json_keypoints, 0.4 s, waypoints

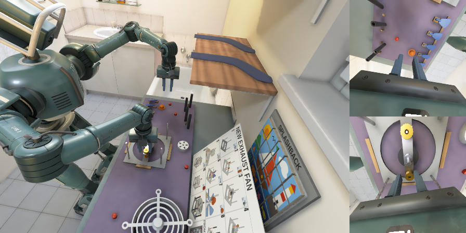R 469 -98 71, 1 1 -100, 99 17 1, 32. L 504 228 189, 0 1 -100, -99 -10 0, 26. Base. Camera 622 -532 675, -6 75 -66, 99 15 7
{"right": {"points": [468.3, -98.7, 191.1, 443.6, -102.3, 70.9, 494.8, -93.4, 71.4]}, "left": {"points": [504.0, 226.8, 308.9, 481.5, 225.8, 188.8, 527.1, 230.5, 189.0]}, "base": [0.0, 0.0, 0.000]}

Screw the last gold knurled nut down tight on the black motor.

{"right": {"points": [468.3, -98.3, 191.2, 455.5, -120.4, 71.2, 481.4, -75.4, 71.3]}}
